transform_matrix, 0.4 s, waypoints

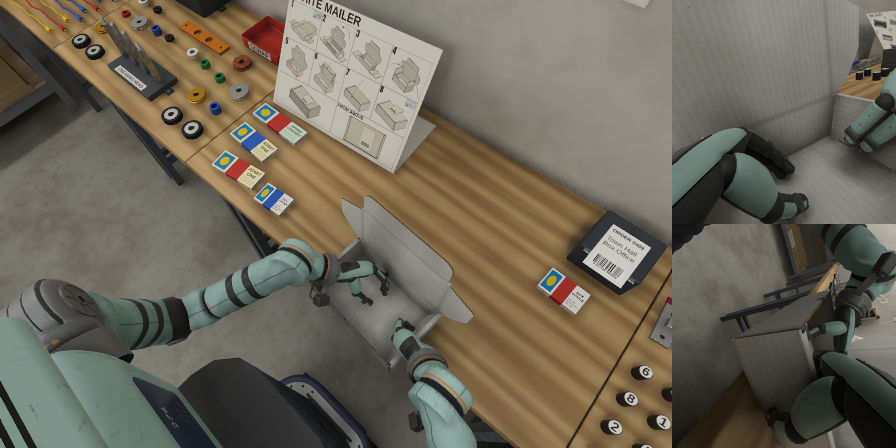R 419 -92 872, 47 -7 -88, 8 100 -4, 18, tips 13 32 102, 17 63 105, 4 62 105. L 435 29 867, -3 -58 -82, -98 19 -9, 25, tips 13 -21 105, 17 -57 105, 4 -60 105. Base. Camera 238 -137 1678, 29 38 -88, 69 -72 -8
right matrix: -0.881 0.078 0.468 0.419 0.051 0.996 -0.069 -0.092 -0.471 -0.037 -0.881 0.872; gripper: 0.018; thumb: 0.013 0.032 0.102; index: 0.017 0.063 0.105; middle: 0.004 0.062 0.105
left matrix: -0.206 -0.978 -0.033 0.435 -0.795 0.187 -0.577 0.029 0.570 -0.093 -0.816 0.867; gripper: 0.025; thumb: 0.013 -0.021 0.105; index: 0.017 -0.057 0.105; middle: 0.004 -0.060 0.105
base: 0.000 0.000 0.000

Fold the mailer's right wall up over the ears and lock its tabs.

right matrix: -0.880 0.080 0.468 0.420 0.052 0.996 -0.073 -0.095 -0.472 -0.040 -0.881 0.871; gripper: 0.000; thumb: 0.015 0.044 0.098; index: 0.017 0.046 0.101; middle: 0.004 0.051 0.103
left matrix: -0.196 -0.979 -0.050 0.434 -0.802 0.189 -0.567 0.029 0.565 -0.071 -0.822 0.858; gripper: 0.024; middle: 0.001 -0.057 0.107
